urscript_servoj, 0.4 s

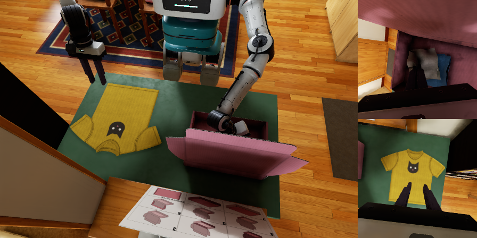R joints 130 52 -123 100 -75 78 41, 507 -300 251, 21 0 -98, 0 -100 0, 40. L joints 87 17 -112 44 79 -90 53, 605 339 62, -5 51 -86, 38 -78 -49, 3. Torso joints 327. Base. Camera 968 180 903, -46 -15 -87, -22 97 -5
servoj([2.2717, 0.9158, -2.1488, 1.7423, -1.3088, 1.3570, 0.7112]) # right
rq_move(175) # right
servoj([1.5213, 0.2969, -1.9468, 0.7729, 1.3737, -1.5693, 0.9237]) # left
rq_move(250) # left
set_torso([0.327])
set_base([0.000, 0.000, 0.0000])

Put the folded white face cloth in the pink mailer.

servoj([1.5168, 0.2811, -1.9468, 0.7487, 1.3731, -1.5726, 0.9171]) # left
rq_move(255) # left
set_base([0.000, 0.000, -0.0001])
